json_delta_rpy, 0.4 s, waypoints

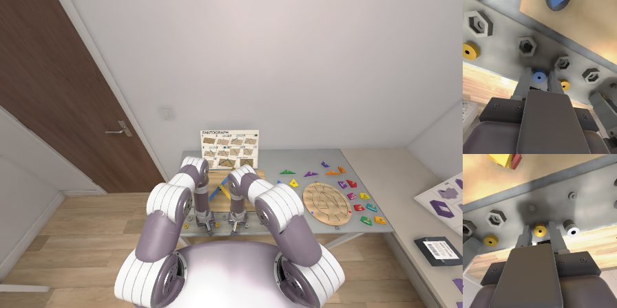R 322 -38 15, 0 0 -100, -9 -100 0, 37. L 324 131 14, 0 0 -100, 24 -97 0, 36. Base. Camera 24 -1 957, 67 -1 -74, -2 -100 0

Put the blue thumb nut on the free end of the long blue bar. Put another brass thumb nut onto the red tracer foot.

{"right": {"position": {"x": 0.0, "y": 0.1, "z": -1.9}, "rotation": {"roll": 0.1, "pitch": -0.1, "yaw": 0.1}}, "left": {"position": {"x": -0.6, "y": 0.1, "z": -1.2}, "rotation": {"roll": 0.0, "pitch": -0.1, "yaw": 0.0}}}
